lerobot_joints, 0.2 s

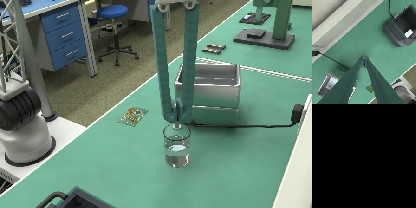R joints -3 12 94 0 75 51, 757 36 161, 0 0 -100, -74 -67 0, 2. Torso joints 161. Camera 1051 -475 566, -48 69 -55, 84 54 -6
{"j1.pos": -3.0, "j2.pos": 12.0, "j3.pos": 93.7, "j4.pos": -0.1, "j5.pos": 74.5, "j6.pos": 50.8, "grip.pos": 1, "t1.pos": 161.0}

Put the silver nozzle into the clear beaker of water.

{"j1.pos": -3.0, "j2.pos": 12.3, "j3.pos": 95.5, "j4.pos": -0.1, "j5.pos": 72.5, "j6.pos": 50.8, "grip.pos": 0, "t1.pos": 161.0}
